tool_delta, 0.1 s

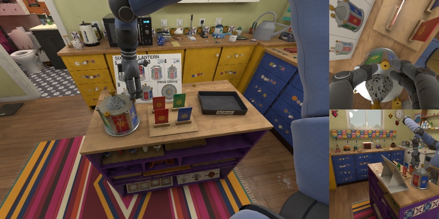R -160 372 514, -10 99 -3, 51 3 -86, 27, tips 0 -26 176, 15 24 178, -15 25 178. Camera 555, 0 68 73, 100 0 0

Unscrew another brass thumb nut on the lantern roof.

R502500500499500547500t500500500i500500500m500499500
